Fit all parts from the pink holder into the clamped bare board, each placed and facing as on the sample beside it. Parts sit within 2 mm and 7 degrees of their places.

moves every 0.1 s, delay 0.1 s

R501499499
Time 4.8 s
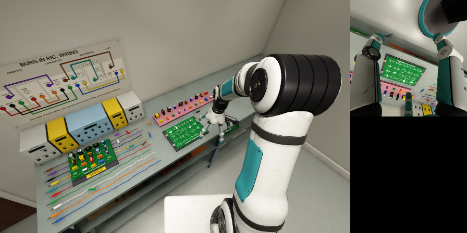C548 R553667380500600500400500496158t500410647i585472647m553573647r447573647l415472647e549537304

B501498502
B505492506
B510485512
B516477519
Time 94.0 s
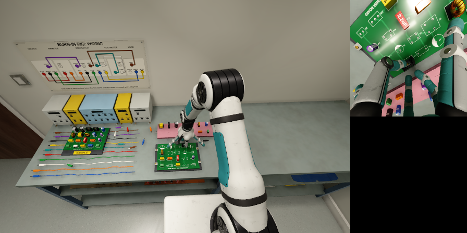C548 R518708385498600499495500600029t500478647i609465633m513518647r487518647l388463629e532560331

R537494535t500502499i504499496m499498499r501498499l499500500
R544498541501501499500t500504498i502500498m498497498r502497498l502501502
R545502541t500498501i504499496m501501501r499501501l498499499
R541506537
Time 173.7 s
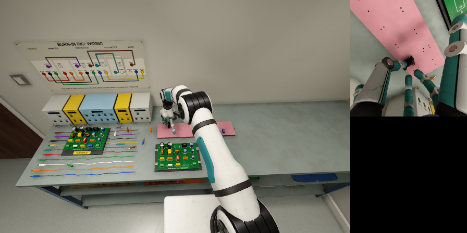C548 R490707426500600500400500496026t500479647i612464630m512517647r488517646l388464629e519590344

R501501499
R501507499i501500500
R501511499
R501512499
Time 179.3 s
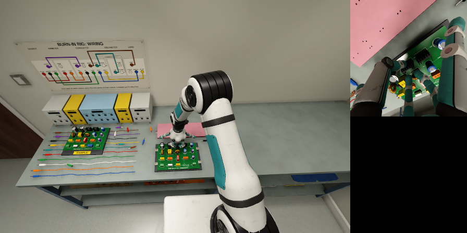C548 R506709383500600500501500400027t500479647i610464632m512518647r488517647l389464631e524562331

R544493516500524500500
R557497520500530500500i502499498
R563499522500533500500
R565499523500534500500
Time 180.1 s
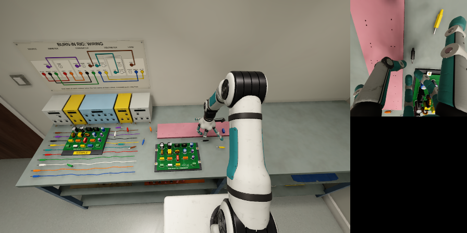C548 R554707401500600500421499438027t500479647i610464631m512518647r488517647l387463629e549564336

R564500523501533500500
R559502522501531499500
R551504518500527499500
R533507511500518499500
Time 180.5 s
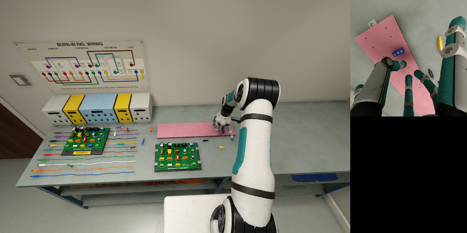C548 R581708411499600500402499483027t500479647i610464631m512518647r488517647l387463629e563573339

R517508506500509499500
R506506502501504499500
R501504499
R499501499
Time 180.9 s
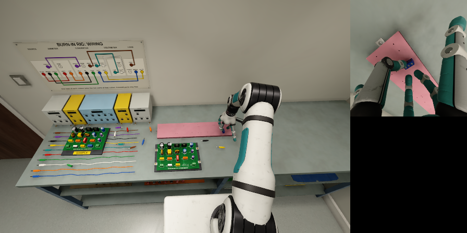C548 R588711414500600500400500496027t500479647i610464631m512518647r488517647l387463629e568579341

hold
hold
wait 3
R499499499
hold
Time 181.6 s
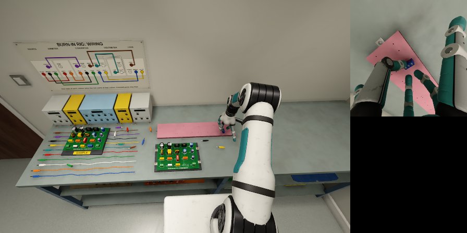C548 R588711414500600500400500496027t500479647i610464631m512518647r488517647l387463629e568579341

hold
hold
R500507498
R500515498
R500516499
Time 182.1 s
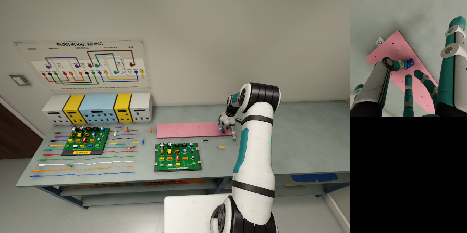C548 R588713414500600500400500496027t500479647i610464631m512518647r488517647l387463629e568580342

R500512500t500502500i502499498m499498500r501498500
R500507499t500505500m497495500r503495500
R500504498t500505500
R500502499t500505500m497495500r503495500
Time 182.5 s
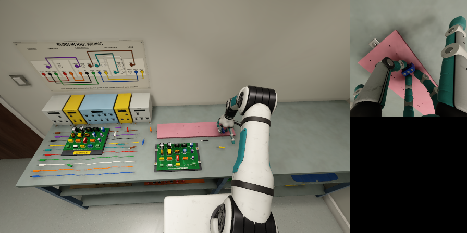C548 R587718414500600500400500496023t500480647i611464631m511516647r488516647l387463629e568584343

R500500499t500505500m497495500r504495500
Rt500505500m497495500r504495500
R500498499t500500499m496495499r503497499
R500493499t500504497m498497497r502496497
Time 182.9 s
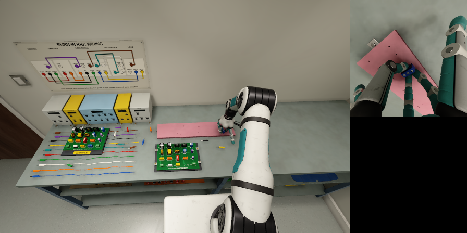C548 R587719414500600500400500496013t500485647i611464631m509512648r492511648l387463629e568584344

R500487498t500509495i499500501m496494495r504493495l504502504
R497480496500502500500t500514493i496501503m495492494r506492494l506502505
R491477491500506500500i493502506l506502505
R479480480500514500500t500513493i493502506r505491494l506502505
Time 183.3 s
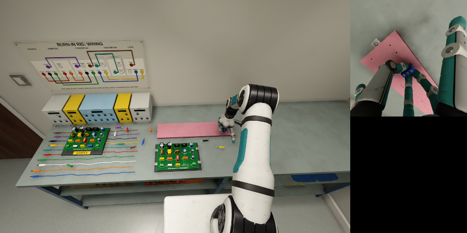C548 R587714413500600500400500497010t500486647i610464632m507510646r493510647l390464632e567580342

R466487469500522500500t500512493i494502505l506502505
R456494461500527501500i495502504m495491494l506502505
R452498457499530501500l506502504
R451499455499532500500l506502504
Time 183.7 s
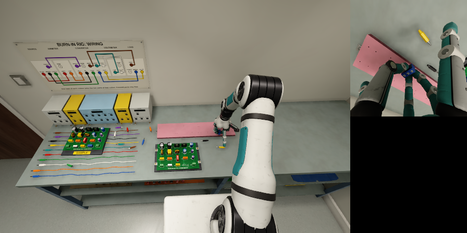C548 R573708401500600501404500527010t500486646i602467638m507510646r493510646l397467637e561567337

R451499454500533500500
R451499454500533501500i499500501m495491495r504490495l506502503
R451499455499532501500
R451500455499532501500
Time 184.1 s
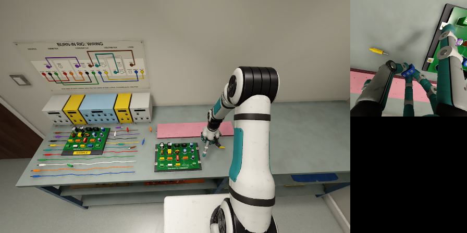C548 R552708382500600501428500569009t500486646i600467640m507510646r493510646l403469641e549557330

R451500455500532501500m496491495r504490494l505501502
R452499456500532500500
R455500458499531500500
R464505466500525501500
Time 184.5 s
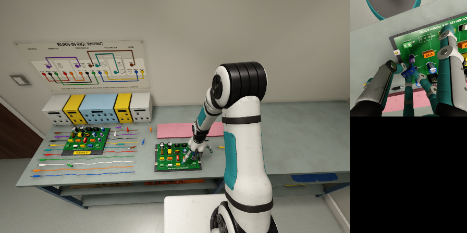C548 R530708363501600500468500595010t500486646i600467640m507510646r493510647l409470644e536551324

R475509476500517501500
R487512488499509501500
R496513496
R500510499500501501500
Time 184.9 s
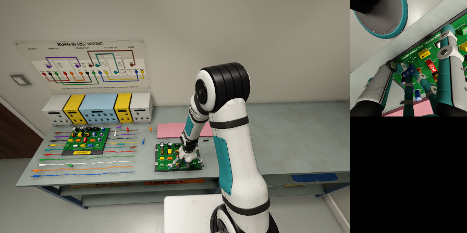C548 R518712352501600500495500600010t500486646i600467640m507510646r493510647l410470644e528552323

R501506499
hold
hold
Rm497491495r503490495l501501501
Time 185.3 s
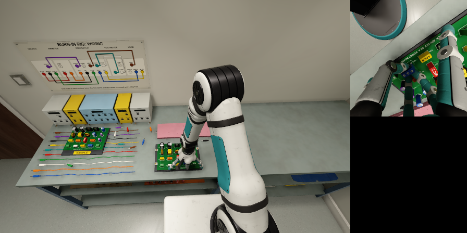C548 R518715352500600500496500600010t500486646i600467640m507510646r493510647l410470644e527555325

hold
hold
hold
R501500499
hold
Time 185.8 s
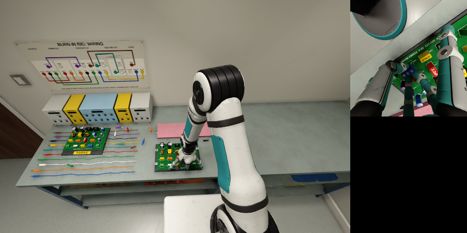C548 R518715352500600500496500600010t500486646i600467640m507510646r493510647l411471645e527555325

hold
R502499499
Rm497490495r502489494
hold
R501501500
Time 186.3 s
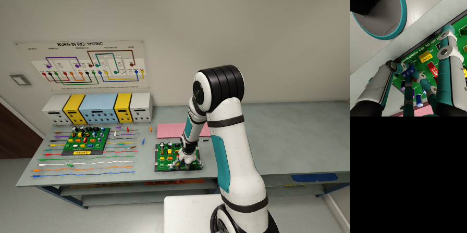C548 R518715352500600500496500600010t500486646i600467640m507510646r493510647l411471645e527555325

R501504500
R501506499500499500500
R500506499
R500504500
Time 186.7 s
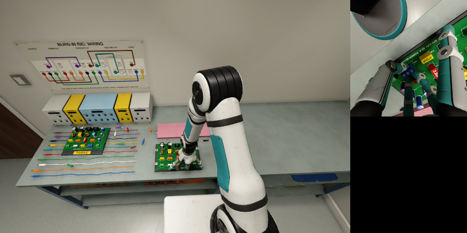C548 R518717352500600500495500600009t500486647i600467640m507510646r493509646l411471645e527556327

R501504500
hold
R501501499
hold
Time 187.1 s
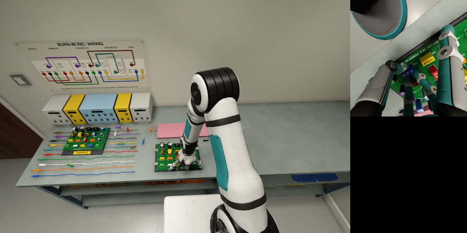C548 R518719352500600500495500600009t500486647i600467640m507510646r493509646l411471645e526558328

R501500499
hold
Rt500507497m499495498r501495498
Rt500501500m500499500r501500500
Rt500499500m500501500r500501500
Rm501501500r499500500
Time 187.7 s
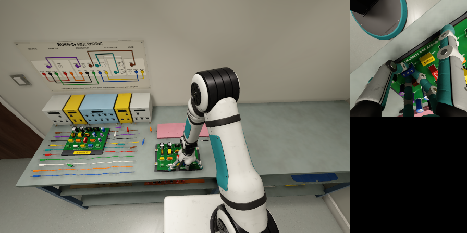C548 R518719352500600500495500600010t500485647i600467640m507510647r493510647l411471645e526558328

Rt500499499r499500499
Rt500499500m501501500r498501500
Rt500495500i501500499m504505500r496505500l498499499
Rt500492500i507498495m506508500r494508500l488496493
Rt500491500i508498494m507508500r494508500l484495490
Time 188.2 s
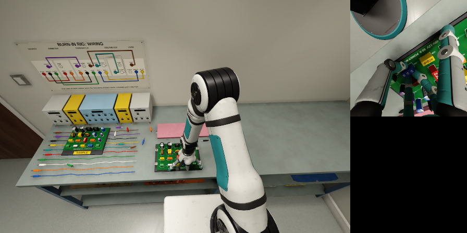C548 R518719352500600500495500600016t500483646i600467640m509513646r491513646l411471645e526558328

Rt500492500i508497493m506507500r494507500l484495490
Ri505498495r498502500l488496491
Rt500499500i507498494m501501500l490497492
Rt500505499i506498495m497496499r503497499l495498496
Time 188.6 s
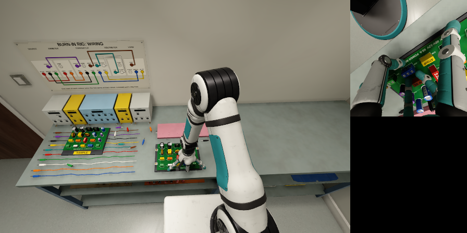C548 R518719352500600500495500600034t500474646i606465635m515520646r486519646l393465634e526558328

Rt500511496i503499498m494493497r505493497l502501502
Ri497501503m494493497r505493497l506502505
Rt500505498i495502504m498497499r502497499
Rt500501500i496501504m499499500r501499500l506502505
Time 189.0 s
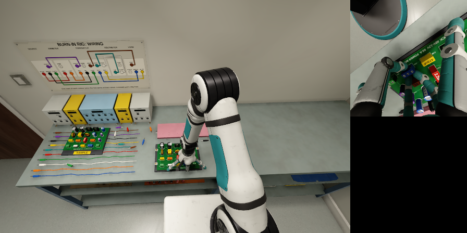C548 R518719352500600500495500600017t500484643i608465634m510514644r490513644l393465634e526558328

Rt500494504i506498494m503504503r497504503l493498494
R501495499t500495503i507498494m502503502r498503502
R501488499t500501500i504499497m499499500r501499500l496499497
R501478499t500499501i504499496m501502501r499502501l496499496
